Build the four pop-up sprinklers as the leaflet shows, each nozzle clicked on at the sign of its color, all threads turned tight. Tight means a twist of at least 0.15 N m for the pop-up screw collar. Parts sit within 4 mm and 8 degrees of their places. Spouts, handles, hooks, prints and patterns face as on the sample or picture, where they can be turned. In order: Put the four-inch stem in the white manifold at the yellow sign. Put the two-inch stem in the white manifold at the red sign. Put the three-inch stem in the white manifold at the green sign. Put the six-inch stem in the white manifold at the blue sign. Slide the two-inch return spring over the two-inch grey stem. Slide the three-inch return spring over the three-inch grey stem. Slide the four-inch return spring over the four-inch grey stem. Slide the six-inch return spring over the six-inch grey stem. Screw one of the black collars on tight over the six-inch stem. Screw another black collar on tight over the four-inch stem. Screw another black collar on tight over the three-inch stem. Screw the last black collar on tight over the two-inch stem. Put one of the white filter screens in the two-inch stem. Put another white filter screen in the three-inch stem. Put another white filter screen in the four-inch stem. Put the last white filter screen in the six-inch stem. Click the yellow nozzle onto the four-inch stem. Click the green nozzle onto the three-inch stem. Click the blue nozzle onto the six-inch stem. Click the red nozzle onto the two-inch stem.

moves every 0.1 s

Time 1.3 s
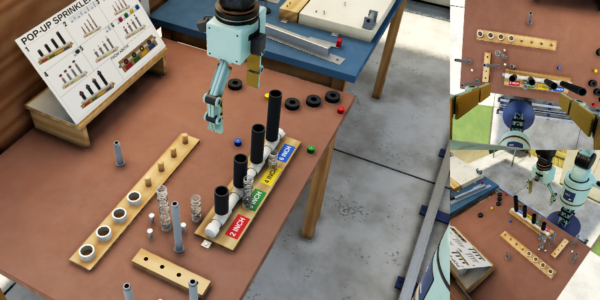C544 R505690484500600500546500589176e586530441

R500500500500500500460
R499497497500500500460
R498493492500500500460
R495496481
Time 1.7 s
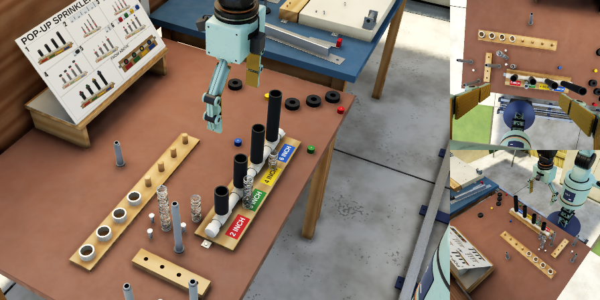C544 R505688481500600500547500588176e587530440

R491504469
R488513459
R488517454500500500460
R488520453499500500460
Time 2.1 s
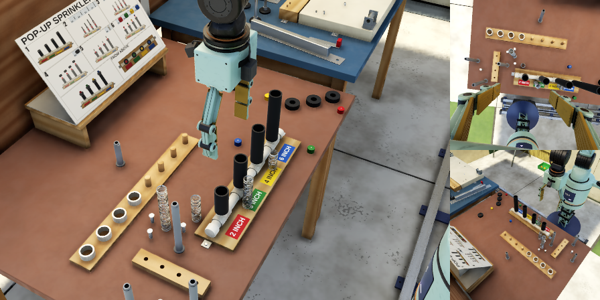C544 R500694463501600502547498588134e583530433

R487521452498500501460
R486522452498500501460
R487521452498500501460
R487522453498500501460
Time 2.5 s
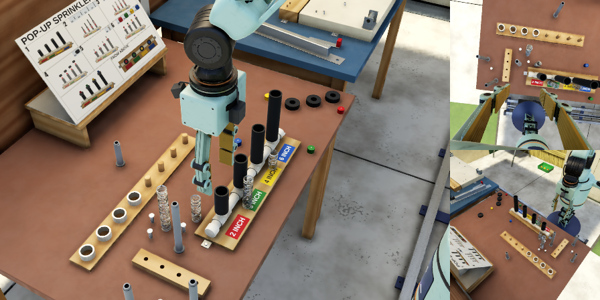C544 R494704442501600502547498588079e574533425

R487522453498499501460
R487523453498499501473
R487524453
R487525454
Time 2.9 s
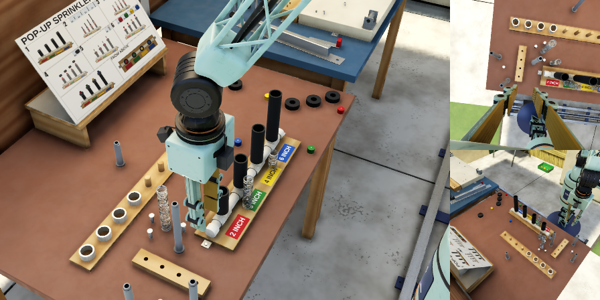C544 R489714421501600502546498589045e564538416

R487527455
R488529458
R489530463
R492526474
